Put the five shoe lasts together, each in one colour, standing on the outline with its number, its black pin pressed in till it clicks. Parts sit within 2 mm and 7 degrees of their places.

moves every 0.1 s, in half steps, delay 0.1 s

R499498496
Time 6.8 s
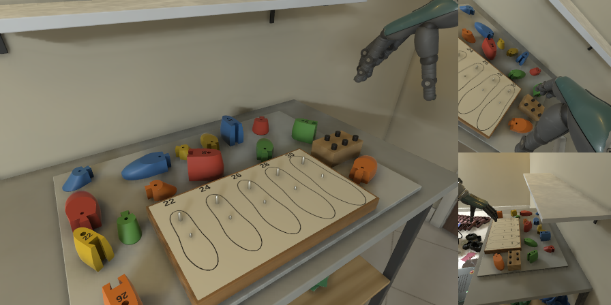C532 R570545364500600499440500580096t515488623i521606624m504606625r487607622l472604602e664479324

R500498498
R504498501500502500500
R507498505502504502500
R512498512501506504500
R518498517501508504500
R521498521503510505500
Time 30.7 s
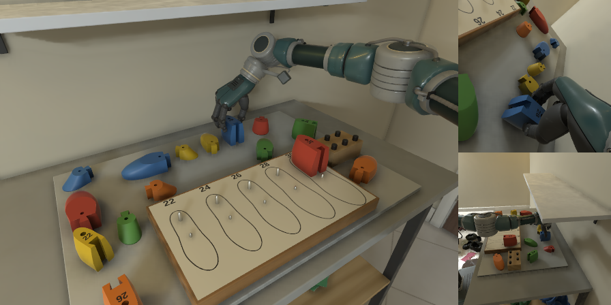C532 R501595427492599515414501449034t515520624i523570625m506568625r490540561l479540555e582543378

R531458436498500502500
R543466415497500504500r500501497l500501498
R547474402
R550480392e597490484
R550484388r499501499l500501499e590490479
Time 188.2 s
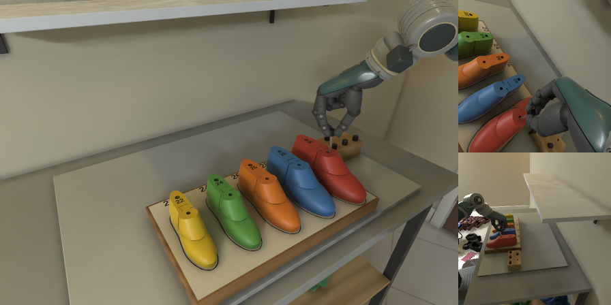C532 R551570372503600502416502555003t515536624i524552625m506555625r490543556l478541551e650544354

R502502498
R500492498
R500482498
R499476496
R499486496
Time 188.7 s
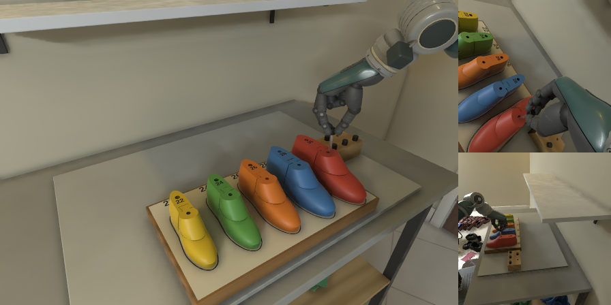C532 R552569372504600502416502555003t515536624i524552625m506556625r490543556l478541551e649543354

R499498496
hold
R501502496
hold
hold
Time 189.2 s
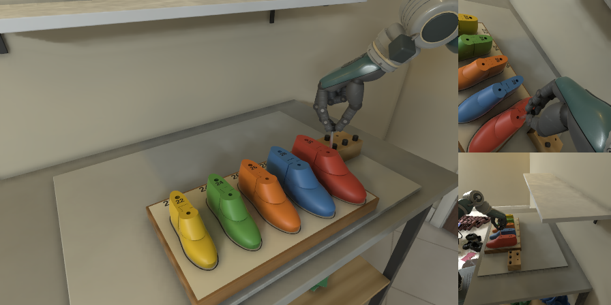C532 R552568372504600502416502555003t515536624i524552625m506556625r490543556l478541551e649543355

R500500498503500508500
R503502496506500517500
R505504497t501513496i497492497m500492496
R503508496501500504500
R498510498
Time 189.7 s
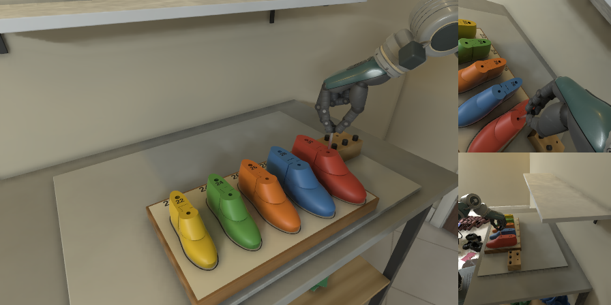C532 R552568371496600504417495555003t515536624i524553625m506556625r490543556l478541551e653546351

R498510498
R500512498t501511497i498493497m500493497
R500514498t501509497i498494497m500494497
R498510498
hold
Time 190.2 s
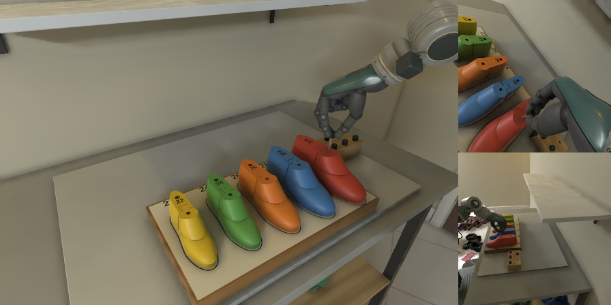C532 R552572372496600504417495555004t515535624i524553625m506555625r490543556l478541551e653547350

hold
R501498496
Rt501507498i499496498m500496498
R500504498t500502499i500499499m500499499
R498506498t500499500i500501500m500501500
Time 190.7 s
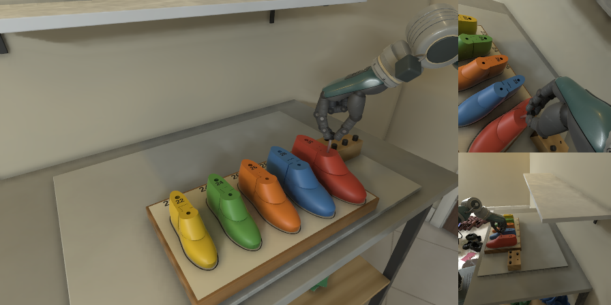C532 R552572372496600504417494555004t515535624i523553625m506555625r490543556l478541551e654547350

R499500496t500499500i500501500m500501500
R499490496t500498500i499502500m500502500
R498478498t500498500i500502500m500502500
R496472501498500498500t500494500i500507500m500507500r500499501l500499501
R487478506496500497500t500493500i500510500m500508500r500499502l501497503
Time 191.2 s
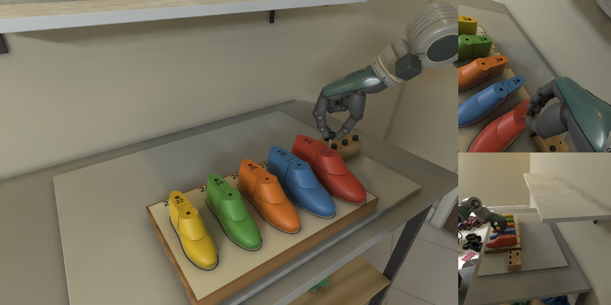C532 R552571372496600504417495555010t515532624i523556625m506558625r490543556l478541551e653547351

R480488509497502495500t500496500r500499505l501498505
R482498510497502495500t500499500r500499504
R487506508497500495500r500499506
R493514505r500499505l500500502
R498520500r500499504
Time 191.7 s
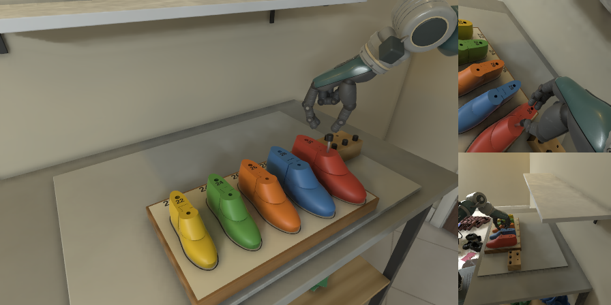C532 R548569374500600500417500556024t515527624i523566625m506566625r490541562l479539556e648542356

R501526496500500500500r500500502l500500502
R501528496
R498534498l500500502
R498536500t501501501
R500544500
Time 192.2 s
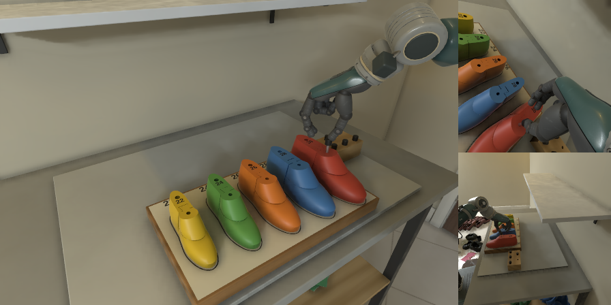C532 R548574374500600500417500555025t514526624i523566625m506566625r490540566l478539558e649543355

R500546502t501501501
R500540500
R500546500
R500548502t500502501
R495504505t501501501i500502500m500502500
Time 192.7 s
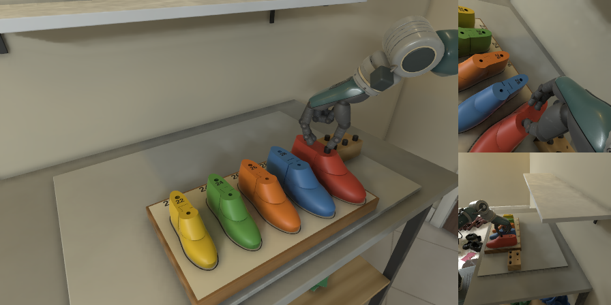C532 R548578374500600501417500555024t515527624i523566625m506566625r490540566l478539559e649544355

Rt501500501
Rm500501500
hold
Rt500504500
hold
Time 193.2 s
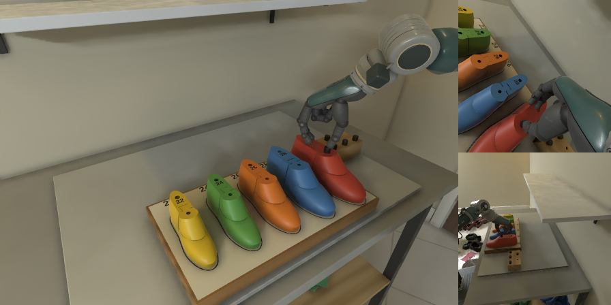C532 R547578375501600500417501555029t516524625i523568625m506568625r490540566l478539559e649544355

R500504498
R500502498t500504499
R498500498
R498500498t499502499i500502500m500502500
R498498498t499501499i500503500m500503500
R498492498t499500499m500502500
R500480498
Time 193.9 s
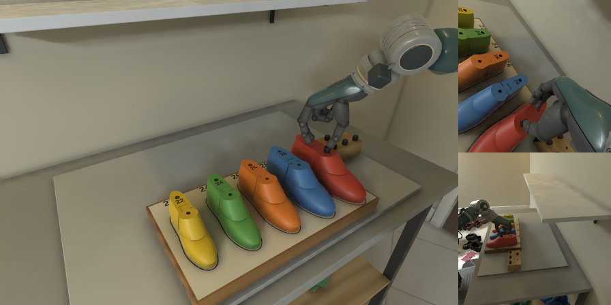C532 R547578375500600500417500555030t515525625i523569625m506569625r490540566l478539559e649544355

R500470498t500499500
R505474507500504500500t500498500
R512484518500508500500
R523504540500516500500
R532522559502524500500
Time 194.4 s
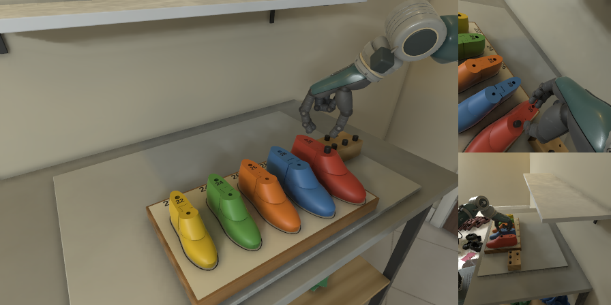C532 R549572377500600500418500558032t515524624i523571625m506570625r490540566l478539559e649543355

R541534579502532500500
R548540590500536500500
R548542590500536500500
R543540579502532500500
R528534555502522498500
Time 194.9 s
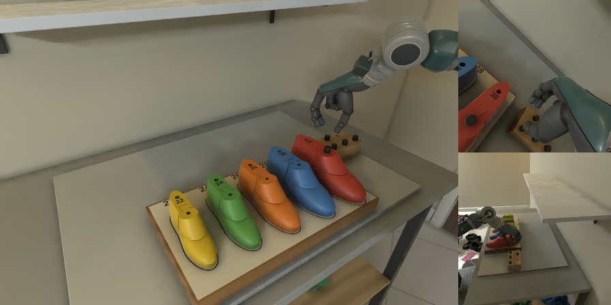C532 R560581398500600499438500579032t515523624i523571625m506570625r490540566l478539559e652546352

R516530531502514498500
R506518511
hold
hold
hold
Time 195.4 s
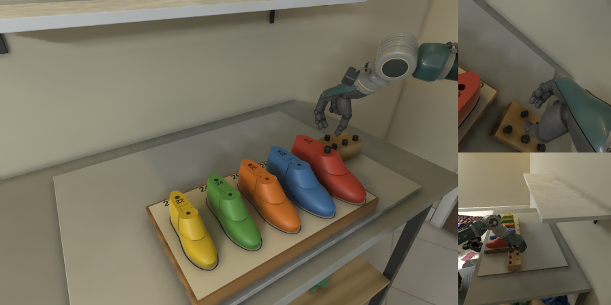C532 R564588407500600500448500585032t515523624i523571625m506570625r490540566l478539559e653547351

R498510498t500502500i500498500m500497500
R498520498t500504500i500496500m500495500
R499522496m500495500
R499518496500500502500t500503500i500496500m500495499
R500512498t500503500i500496500m500495499
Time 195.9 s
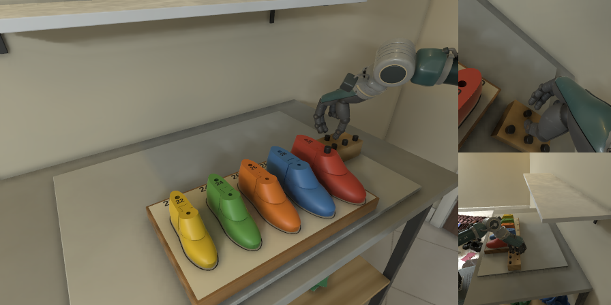C532 R564591407500600500448500585025t515527624i523567625m506566625r490540566l478539559e653547351

R500508498t500503500i500496500m500495500
Rt500503500i500496500
Rt500503500i500496500m500496500
Rt500503500i500496500m500495500
Rt500504500i500496500m500495500
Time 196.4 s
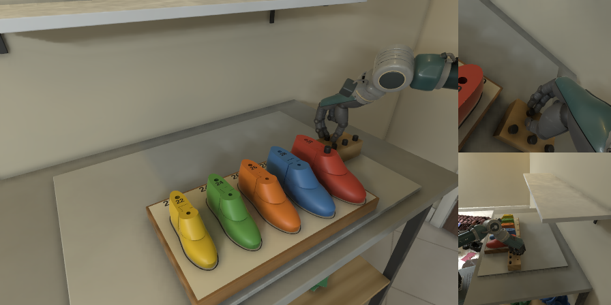C532 R564593407499600500448500585015t515531624i523561625m506559625r490540566l478539559e653547351

Rt500504500i500495500m500495500
Rt500504500i500495500m500495500
Rt500501500i500499500m500499500
R501492496t501506498i499498499m500497498l501500499
R501484496t501512496i499495498m500495497r500500497l501500497
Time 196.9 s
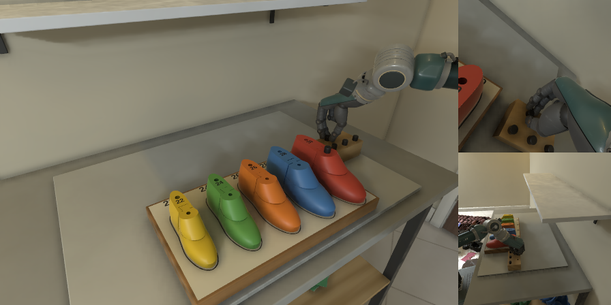C532 R564593407499600500448499585007t515533625i524557626m506554626r490540566l478539559e653547351

R501474496t501515495i499493497m499493496
R500466498r500500497l501500497
R498454498t501514495i498491497m499492496r500500497l501501498
R497448493t501509498i498493498m500496499l501501498
R490446482500492500500m501498499r500500497l500500498
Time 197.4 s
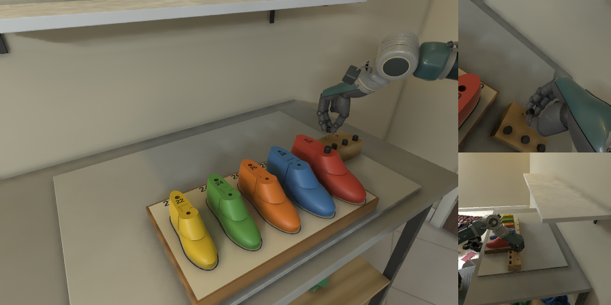C532 R564586407499600500448499585003t515537623i524557625m505551624r490540562l479539555e653547351

R481448467500482500500i498492497m501499500l500500498
R464448442500468500500t500509497r500500497l500500498
R451450420500456500500
R442454409500450500500
R439462404500448500500t500511496i498490496r499501499l500501499
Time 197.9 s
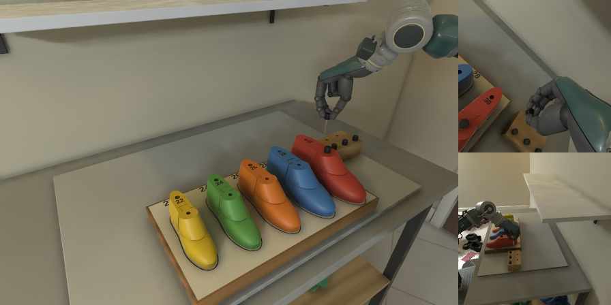C532 R557572395499600500430499572003t516536624i524558626m506551624r491540558l479540552e651545353

R439476404500448500500t500512496m500498499e477478517
R439488404500448500500t500513495i497489496m500497498e477476517
R442496409500452502500t500514495i497488496m499496498r500501499l500501499e473476518
R447500418498456502500
R460508440498468500500r500502499
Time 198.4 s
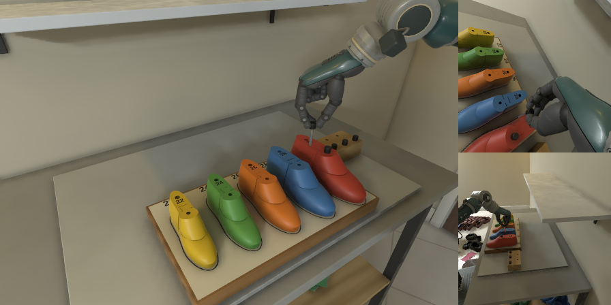C532 R541566371499600501405499532002t516537624i524557626m506551624r490541557l479541551e644539359

R475514460500480500500
R489510480500490502500t501511496i497489496m501497499
Rt501509498i497491497m501498500
Rt501509497
Ri498490496m500499499
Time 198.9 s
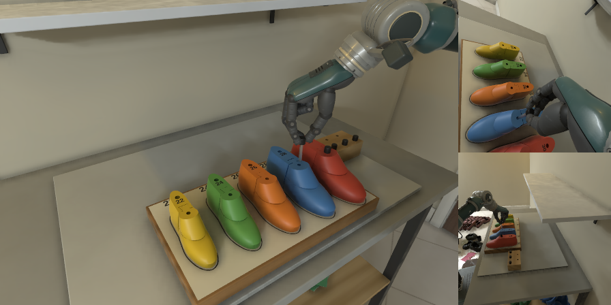C532 R535569362499600500401499514002t515536624i524557626m506551625r490543556l478542551e640536362

Rt500511496m500499499
R503502496501500504500
R505508497503500507500i497490496
R504510499
R500510498500500502500
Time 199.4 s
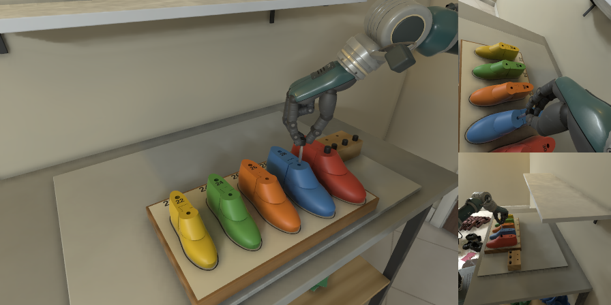C532 R535569362497600501401496515002t515536624i525557626m506551625r490543556l478542551e641538361

R498512498t501511497
R498514498
R501510496
Rt501512496i497488496
hold
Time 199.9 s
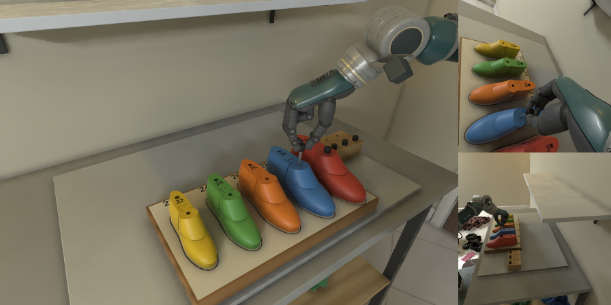C532 R535573362496600501401496514003t515536624i524557626m506551625r490543556l478542551e642539361

R498498498
Rt501509497i498491497
R498504498t500503499i499497499m500499500
R500508498t500499500i500501500m500501500
R501500496t500499500i500501500m500502500
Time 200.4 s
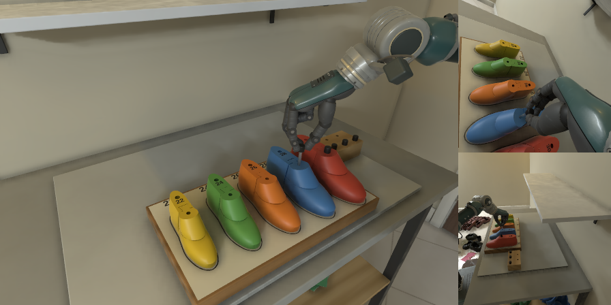C532 R535573362496600501401496515003t516536624i524558626m506551625r490543556l478542551e642539361

R501490496t500498500i500501500m500503500
R496480497t500498500i500502500m500503500
R492474499t500495500i499505499m500508500r500499501l500499501
R484478498501500496500t500492500i499507499m500513500r500499502
R476488499501500494500t500495500i500505499r500498506l500499504
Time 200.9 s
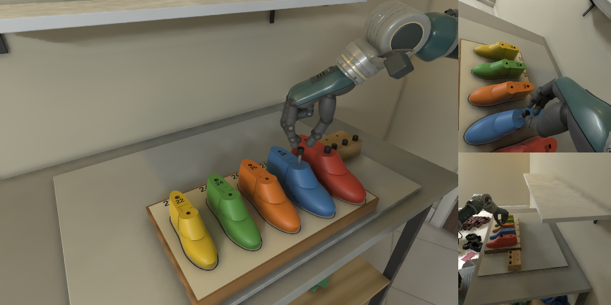C532 R534570362496600501401496515011t515532624i524562626m506556625r490543556l478541551e641538361

R476498499501500494500r500499504
R482506499499500496500l501499506
R490514499r500498503
R496520497r500498503l501499504
R501524496r500499503l500500502
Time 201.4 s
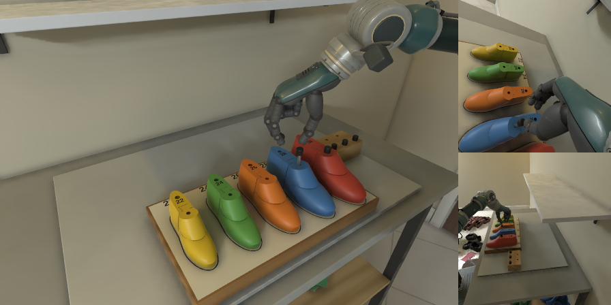C532 R530570363500600500401500515024t515527624i524566625m506567625r490540562l479539558e635535365

R501526496l500500501
R500532498r500501501
R498534500r500501501e505504497
R498540498r500501501
R498546498500500500500
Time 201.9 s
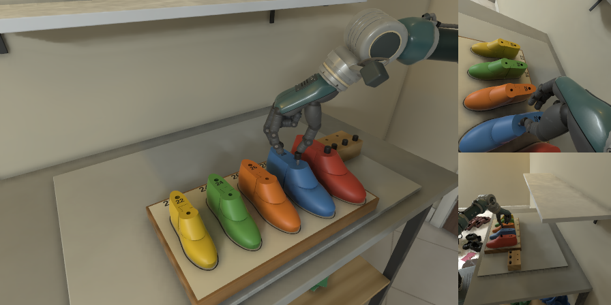C532 R530575362500600500401500515024t514528624i524567625m506567625r490540565l479539559e635535365

R500540498t502501501
R501538496
R500540498t503503501
R498540500t504503501
R498540502498500500500t505503501
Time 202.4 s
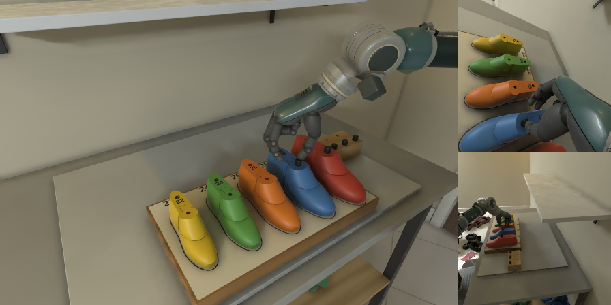C532 R530579362500600501401500515026t512526624i524567625m506567625r490540566l479539559e635536365

Rt506503501
R498538500t506499501i500504500m500504500
R498528500t507499501
R498514500
R498492498t507499501
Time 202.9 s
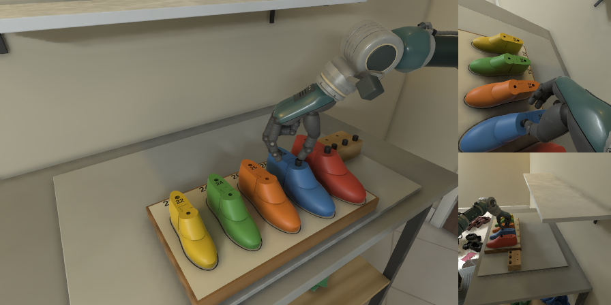C532 R530579362501600501401501515030t513525624i524569625m506570625r490540566l479539559e634536365

R503472496t506499501
R512464504499506504500
R526474516500512502500t497500500
R549490537502522502500t496500499
R569502554500532500500t496500499
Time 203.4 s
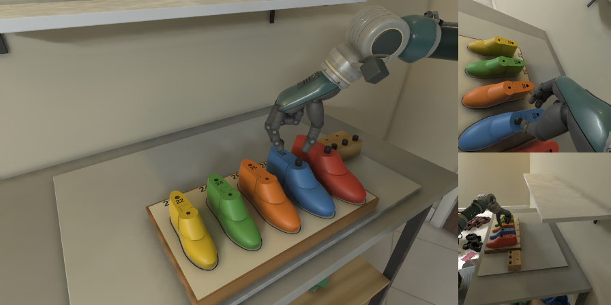C532 R532574365500600500402500519032t519523625i524570625m506571625r490540566l479539559e637536364

R583510567500540500500
R589516571500544500500
R590522574500544500500
R590526574502544498500e546540446
R590526574502544498500e541538451
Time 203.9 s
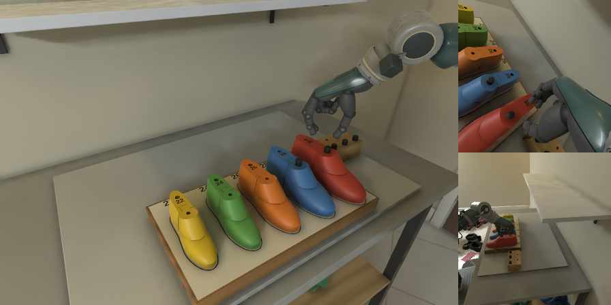C532 R554577383500600500415500553032t515523624i524570625m506571625r490540566l479539559e653546351

R588526573500542500500e530532458
R585528569500540500500
R576526561502536498500
R556526544502528498500
R534524527502518498500
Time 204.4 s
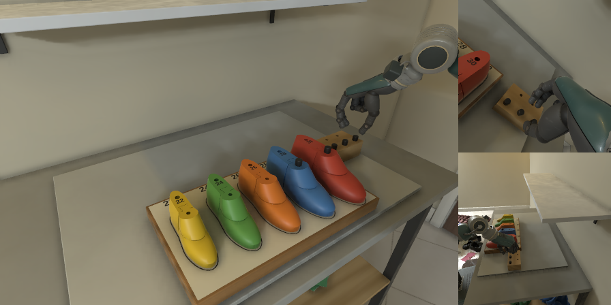C532 R578584402500600500441500581032t515523624i524570625m506571625r490540566l479539559e661554340

R517516510
hold
R498500498500500500500
hold
R498500498t500502500i500498500m500498500
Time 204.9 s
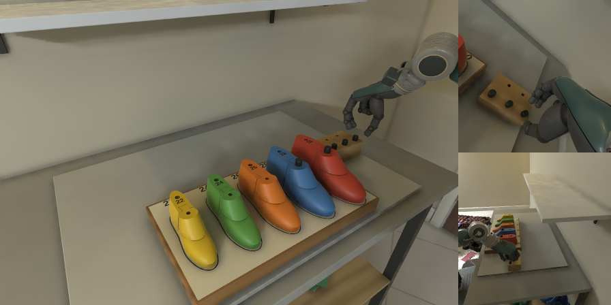C532 R582588406500600501448499585032t515523624i524570625m506571625r490540566l479539559e662554338

R496508497t500504500i500495500m500496500
R496518497498500500500
R496522497t500503500i500495500m500496500
R498520498t500503500i500495500m500496500
R499512496t500503500i500495500m500496500
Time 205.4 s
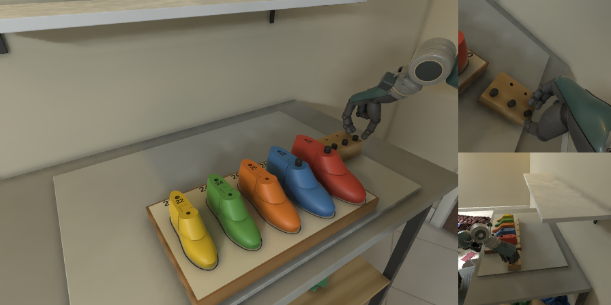C532 R582591406500600499448501585024t515527624i524565625m506566625r490540566l479539559e662554339

R500506498t500503500i500495500m500496500
R500502498t500503500i500495500m500496500
Rt500503500i500495500m500496500
Rt499504500i500495500m500496500
Rt499504500i500494500m500496500
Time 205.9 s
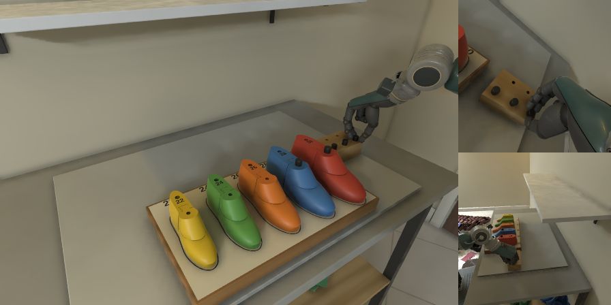C532 R582593406500600499448501585012t516532624i524557626m506560625r490540566l479539559e662554338

Rt500504500i500499499m500496500
Rt500499500m500496500
Rt500503499i499496499m500499499
R498492498t501509497i498492498m500497498r500500498l500500498
R498484498t501512497i498492498m500496498r500500497l501500497
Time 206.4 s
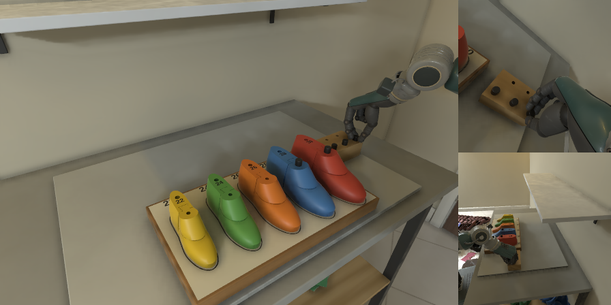C532 R582593406500600500448500585007t515533624i524555625m506556625r490540566l479539559e662554338

R500474498r500500497
R501464496t502511497r500500497l501501497e497506504
R499454496m499495498r500500497
R497448495r500500497l500500498
R486450488500494500500r500500497l500500498
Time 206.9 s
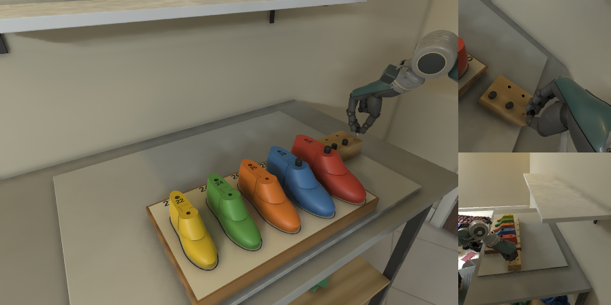C532 R582585406500600500448500585005t515535624i524554626m506556625r490540561l479540555e661554339

R471454474500488500500
R446458454500480500500r500501498l500501498
R424462437500472500500
R411464429500466500500
R408466424500464500500r499501499l500501499
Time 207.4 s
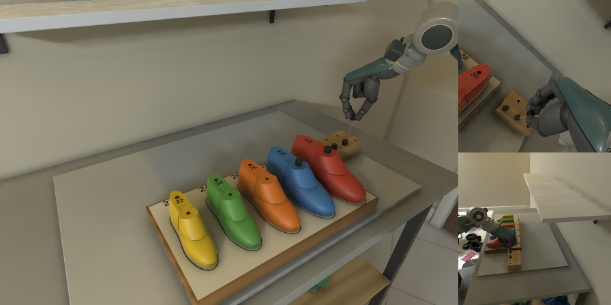C532 R571574397500600500436500577005t515535624i524554626m506556625r491541558l479541552e658550345

R406468422500464500500t502512496m500495497
R404472422500464502500t502513495i498492497r499501499l500501499
R404482422500464502500t502515495m500494497r500501499e448456541
R405490420500464500500i498491497
R407494418500464500500m500493497r500501499
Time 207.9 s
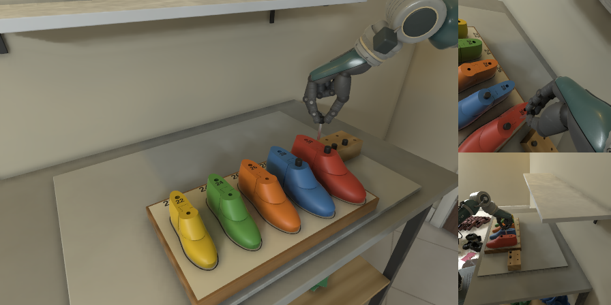C532 R545567377500600500414500551004t515536624i524554626m506556625r490542556l478542551e645540358

R409502416498464502500t502513495m500493496
R417504419500466502500e433462533
R426506425500470502500
R446510442500478500500
R465514461500486500500
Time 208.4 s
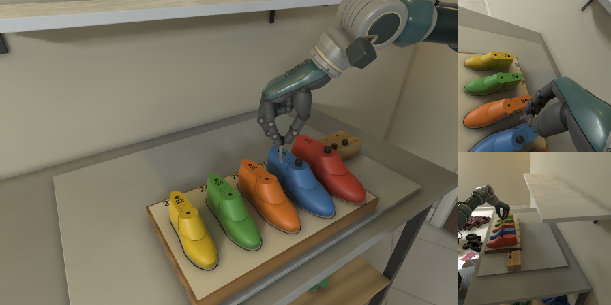C532 R522567356501600500402501522004t515536624i525553626m506556625r490543556l478542551e626529369

R484510482500492502500t501511496i498494497m500494497
Rt501509498i498495498m500495498
hold
R501500496
hold
